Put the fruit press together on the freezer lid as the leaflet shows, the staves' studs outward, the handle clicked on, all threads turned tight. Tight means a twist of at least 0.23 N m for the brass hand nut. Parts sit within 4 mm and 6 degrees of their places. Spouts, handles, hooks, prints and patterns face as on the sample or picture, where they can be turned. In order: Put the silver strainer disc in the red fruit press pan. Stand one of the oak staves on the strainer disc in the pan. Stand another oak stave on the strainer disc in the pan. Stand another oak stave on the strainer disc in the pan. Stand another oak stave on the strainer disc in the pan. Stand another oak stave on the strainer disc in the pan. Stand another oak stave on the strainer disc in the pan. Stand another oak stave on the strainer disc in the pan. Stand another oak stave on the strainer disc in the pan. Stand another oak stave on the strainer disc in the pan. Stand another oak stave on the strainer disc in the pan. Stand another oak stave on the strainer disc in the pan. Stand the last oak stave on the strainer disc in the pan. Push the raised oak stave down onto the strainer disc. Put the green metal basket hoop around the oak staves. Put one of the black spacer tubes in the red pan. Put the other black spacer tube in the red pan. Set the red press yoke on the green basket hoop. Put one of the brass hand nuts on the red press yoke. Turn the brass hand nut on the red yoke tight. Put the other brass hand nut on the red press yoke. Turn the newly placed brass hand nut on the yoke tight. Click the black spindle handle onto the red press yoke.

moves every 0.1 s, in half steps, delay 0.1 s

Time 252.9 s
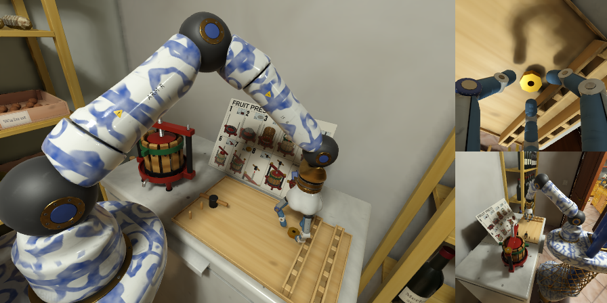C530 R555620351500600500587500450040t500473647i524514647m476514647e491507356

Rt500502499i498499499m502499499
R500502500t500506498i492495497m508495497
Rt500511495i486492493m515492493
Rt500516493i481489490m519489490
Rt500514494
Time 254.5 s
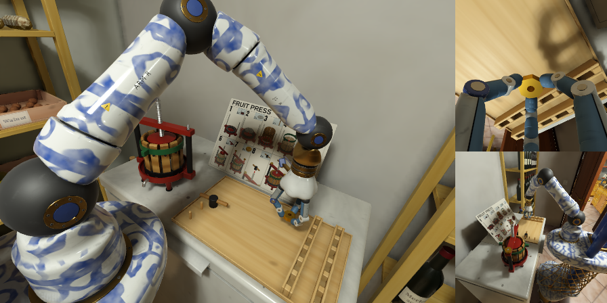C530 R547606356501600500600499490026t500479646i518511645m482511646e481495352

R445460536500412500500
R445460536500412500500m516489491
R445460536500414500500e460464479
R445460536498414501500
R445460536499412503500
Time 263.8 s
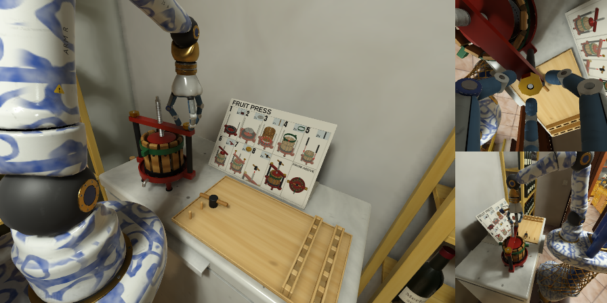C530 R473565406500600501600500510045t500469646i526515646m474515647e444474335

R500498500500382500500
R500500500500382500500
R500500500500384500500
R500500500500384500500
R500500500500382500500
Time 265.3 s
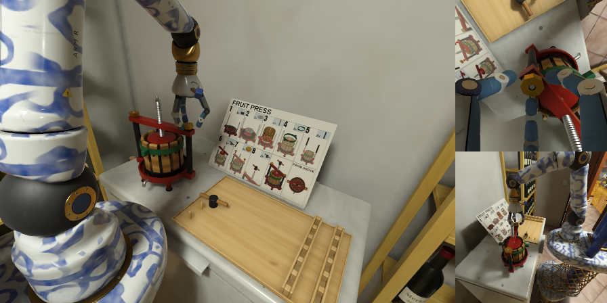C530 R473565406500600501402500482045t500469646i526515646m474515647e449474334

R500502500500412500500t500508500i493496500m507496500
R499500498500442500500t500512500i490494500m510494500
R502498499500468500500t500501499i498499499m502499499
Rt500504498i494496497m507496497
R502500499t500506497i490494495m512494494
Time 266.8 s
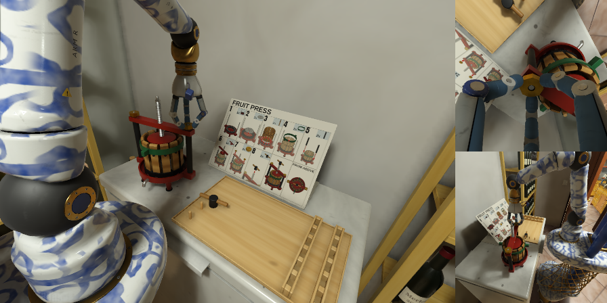C530 R473565406500600500413500549027t500479645i519511645m481512646e447474334

R502500499500618500500
R502500499500618500500m513490493
R502500499500620500500
R502500499500620500500
R502500499500622500500
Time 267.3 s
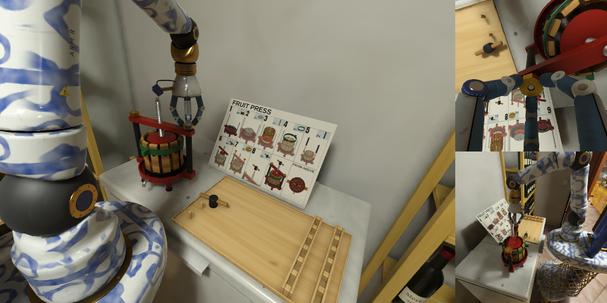C530 R473565406500600500503500600027t500479645i519510645m481511646e446474335

R504500499500620500500
R504500499500620500500
R502500499500618500500t500509496i485495493
R502500499500620500500e485500506
R502500499500620500500
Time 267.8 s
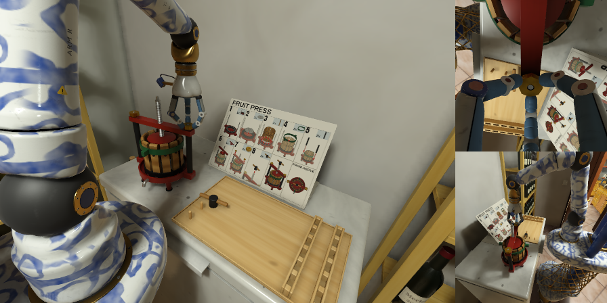C530 R473565406500600500590500543027t500478645i519510645m481510646e444474336

R501500497500620500500
R501500497500620500500
R502500499500618500500
R500500500500618500500
R500500500500618500500t500510496i487495494m513492494
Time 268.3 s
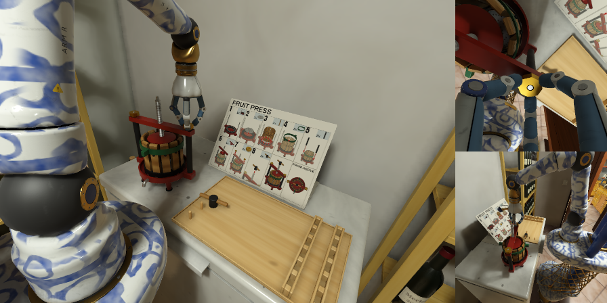C530 R473566406500600500580500440027t500478645i518510645m480510646e441474337

R500500500500620500500
R500500500500614500500
R500500500500590500500
R500500500500560500500
R500500500500532500500
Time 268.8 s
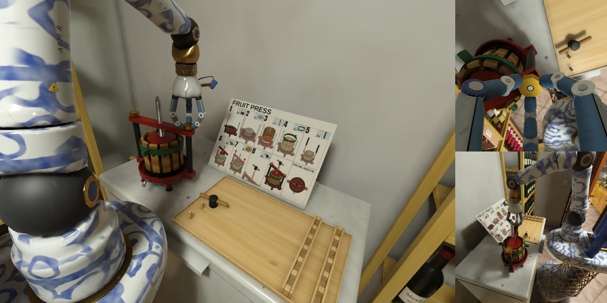C530 R473566406500600501497501400027t500479645i518511645m480510646e439474337

Rt500508498i490495496m512493495
Rt500506498i493496497m509494496
hold
Rt500504499i494497498m507496497
Rt500502499i498499499m503498499
Rt500499500i500501500m499500500
Rt500499500i501501500m499501500
R500500500t500498500i501501500m499501500
Rt500498500i502501500m498501500
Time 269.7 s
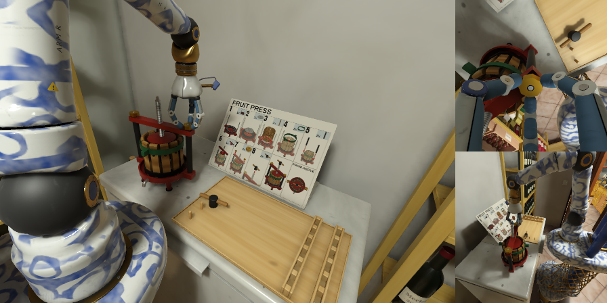C530 R473565406500600501489501401032t500476646i520512645m478512646e439474337

Rt500495500i504502500m495503500
Rt500495501i505502501m496503500
Rt500495501i505502501
hold
hold
hold
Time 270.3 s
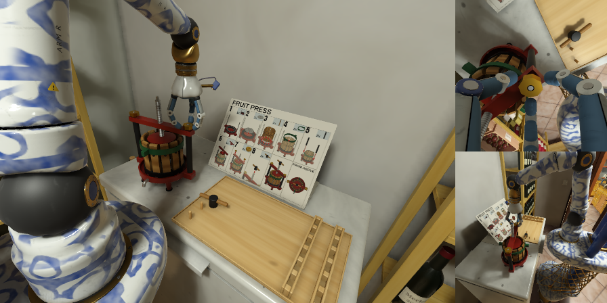C530 R473565406500600501489501401044t500470646i526515646m474515647e439474337

Ri501501500
hold
R500500500500498500500
R500500500500480500500
R500498500499458498500
R502496499499426498500
R500498500500398500500
R500498500500386500500
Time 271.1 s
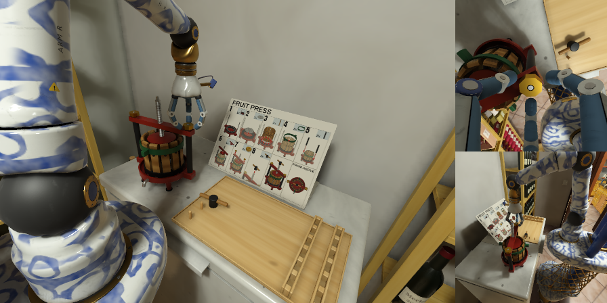C530 R473565406501600500529500404044t500470646i526515646m474515647e441474337

R500498500500382500500
R502498499500380500500
R502500499500382500500
R500500500500382500500
R500500500500380500500
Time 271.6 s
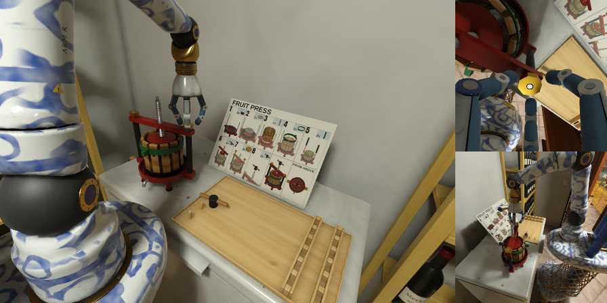C530 R473565406501600501598499480044t500470646i526515646m474515647e443474335

R500500500500380500500
R500500500500382500500
R500498500500382500500
R500498500500382500500
R500500500500382500500
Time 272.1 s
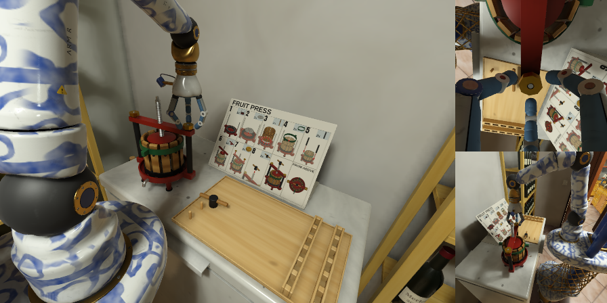C530 R473565406500600501563499578044t500470646i526515646m474515647e445473335

R500500500500382500500
R502500499499382498500
R502498499499380498500
R500500500500382500500e500500500
R500500500500382500500
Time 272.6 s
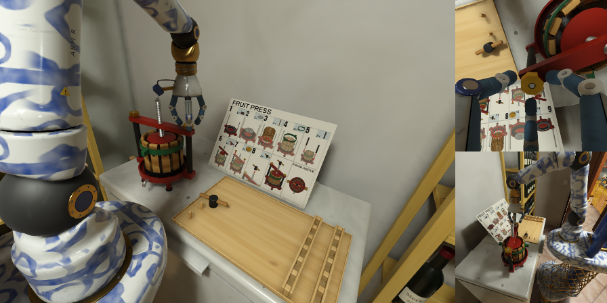C530 R473565406500600501460500592044t500470646i526515646m474515647e447473334

R499500498500380500500
R499498498500380500500
R500500500500380500500
R500500500499382498500
R500502500499384498500
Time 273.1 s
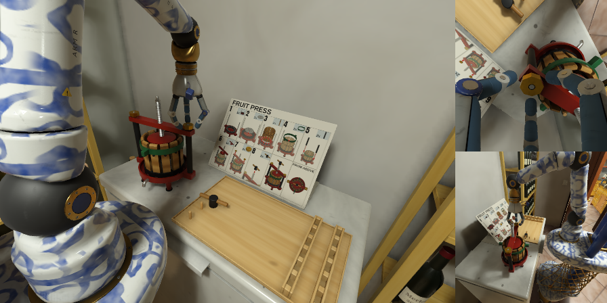C530 R473565406500600500400500507044t500470646i526515646m474515647e448474334

R500500500500390500500t500502500i498499500m502499500
R500500500500412500500t500508500i493496500m507496500
R500500500500438500500t500512500i490494500m510494500
R500500500500468500500t500503500i498498500m502499500
Rt500503499i495497498m506497498
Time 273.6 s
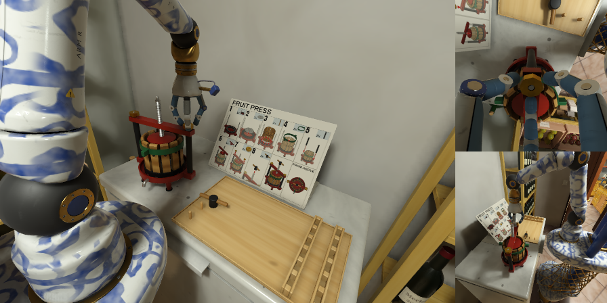C530 R473565406500600500425500434030t500478647i520512647m479511647e450474333

Rt500506496i491495495m511495494
R500500500500504500500t500505498i493496497m509496496
R502500499500520500500t500503499i495497498m507497497
R502498499500544500500t500504499i493496497m508496497
R502500499500576500500t500505498i491495496m509494496
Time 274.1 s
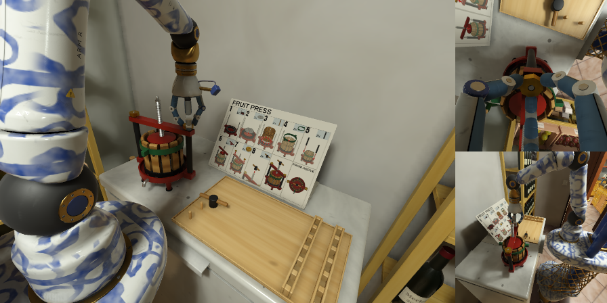C530 R473565406500600500420500440028t500479646i520511646m480512646e450474334

R502500499500602500500t500506497i490495495m511493495
R500500500500616500500i491495496m510493496
R500500500500620500500t500506497i489494495m511492494
R502500499500620500500t500507497i487494494m512492494
R502500499500620500500t500508497m513491494
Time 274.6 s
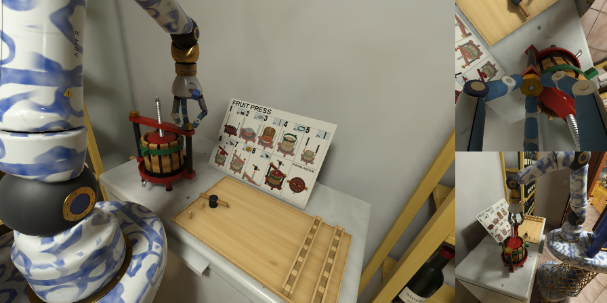C530 R473566406500600500405500532028t500479645i520511645m481511646e448474334

R502498499500620500500i487493494
R503498501500620500500
R503500501500620500500
R502500499500618500500
R502500499500620500500t500509496i486495494m511491494e487500505
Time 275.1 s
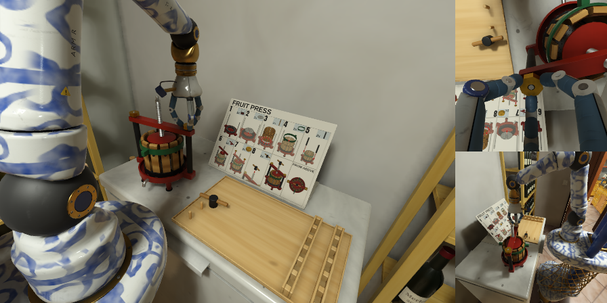C530 R473566406500600500486500599027t500479646i520510645m482511646e447474335

R502500499500620500500
R502500499500620500500
R502500499500620500500
R502500499500620500500
R502500499500620500500
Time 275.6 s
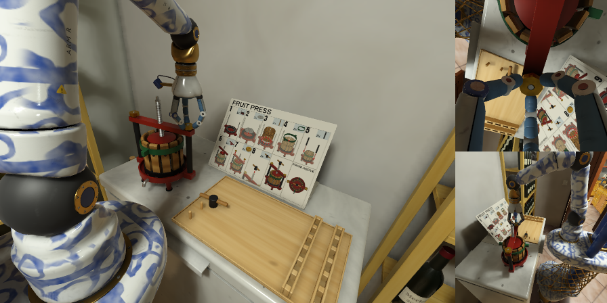C530 R473566406500600500581500558027t500479646i520510645m481510646e444474336

R502500499500620500500
R502500499500620500500
R502500499500620500500
R500500500500620500500
R500500500500620500500
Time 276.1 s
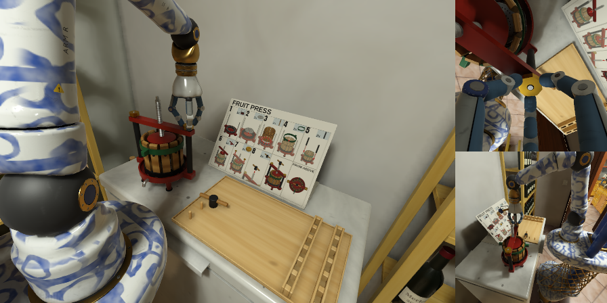C530 R473566406500600500589500455027t500478646i519510645m481509646e442474336

R500500500500620500500e484502504
R500500500500620500500
R500500500500614500500
R502500499500592500500
R502500499499562498500t500507497i490496496m509492495
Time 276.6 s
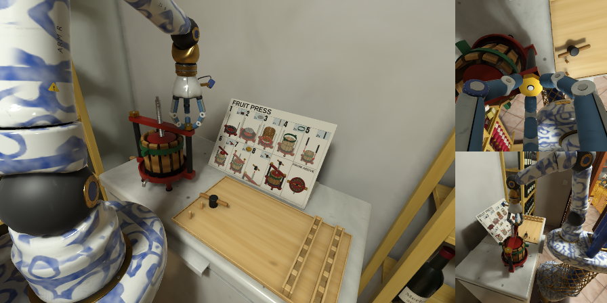C530 R473566406500600501504501400027t500479645i519510645m481511646e439474337

R503500501499534498500t500506498i491498497m507492496
Rt500508497i489498496m508491495
Rt500509497i487497495m510489494
Rt500509496i486497494m511489493
R502500499t500507497i490497496m508492495
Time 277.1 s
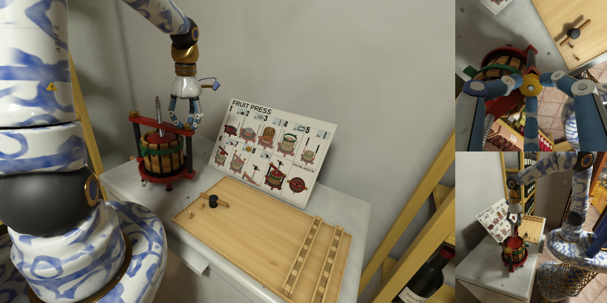C530 R473566406501600500483501401027t500479646i519510645m481512646e438474338

Rt500502499i497499499m503497499
Rt500499500i501500500m499500500
Rt500499500i501501500m499501500
Rt500498500i501501500m498501500
Rt500498500i502502500m498501500
Rt500494500i504503500m495502500
Ri505503500m495502500
Ri504503501
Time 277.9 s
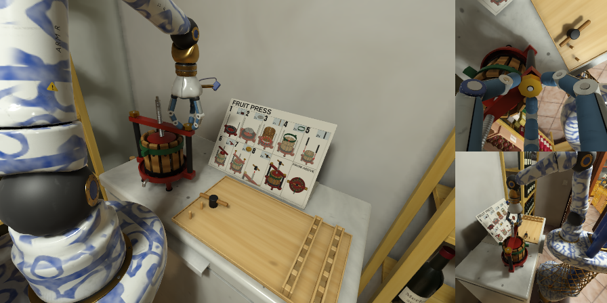C530 R473566406501600500483501401037t500473646i523512646m477514646e439474338

Rt500498501
Ri501502501
hold
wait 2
R500498500500496500500
R500498500500482500500
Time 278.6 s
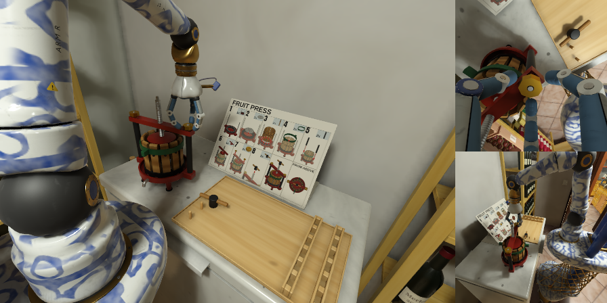C530 R473566406501600500484501401044t500470647i526515647m474515646e439474338

R500500500500460500500
R500500500500430500500
R500498500500404500500
R500498500500390500500
R502498499500386500500
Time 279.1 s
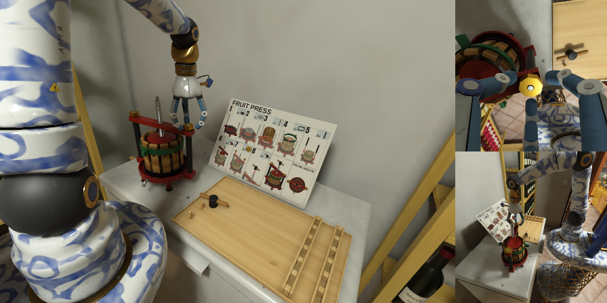C530 R473566406501600500550500413044t500470647i526515647m474515646e441474337

R502500499500388500500
R500502500500392500500t500503500i497498500m502499500
R500502500500416500500t500509500i493496500m507496500
R500500500500442500500t500511500i490494500m510494500
R500500500500470500500t500506500i495497500
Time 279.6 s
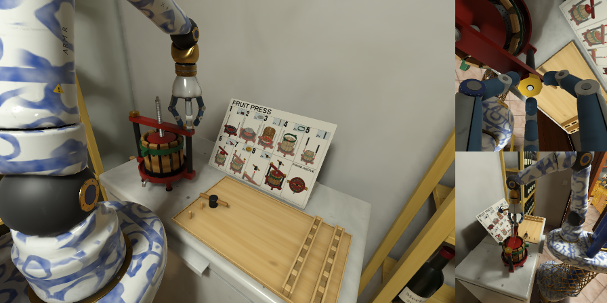C530 R473566406501600501598499479032t500477647i521512647m479513647e443474336

Rt500500499i495497500m504497500
R502500499t500506497i494496497m505497497
R502500499498504501500t500515493i484491491m515491491
R500500500500516500500t500523489i476486484m524487485
R500500500500530500500t500521490i478487486m522487487
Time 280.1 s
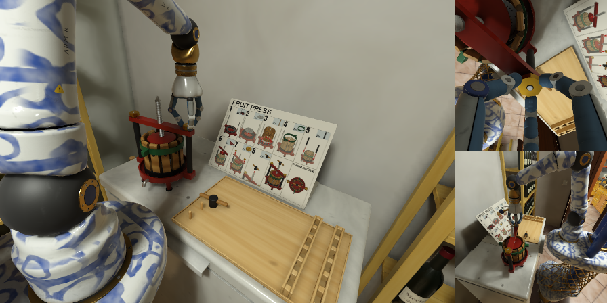C530 R473566406501600500598499479026t500478646i517510646m482511646e443474336

R499498498500542500500t500518492i482489490m518488490
R500498500500550500500t500520491i478489487m518485488
R503498501500552500500t500522490i475488485m519482487
R503500501500552500500t500523489i473488484m520481486
R503500501500548500500i472489483m520480485
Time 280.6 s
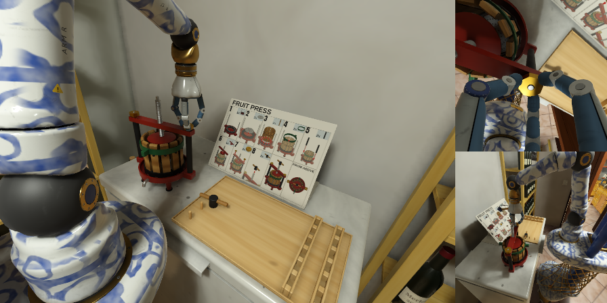C530 R473566406500600500580500440026t500478647i519508646m484514645e442474336

R503498501500540500500m519480486
R503500503500524500500
R503500503500512500500i471491483m517478486
hold
Ri470492483m517477486
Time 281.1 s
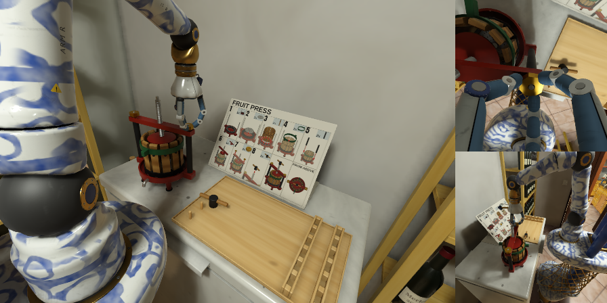C530 R473566406500600500568500427026t500479646i520507646m485514645e442474337

Rt500517492i476494488m516485489
R505498502t500506498i491498497m505494497
Rt500499500i501500500m499500500
R505498502t500499500m498500500
Rt500498500i501501500m498500500
R503498501t500499500i502502500m498500500
Rt500495499i505504500m495501500
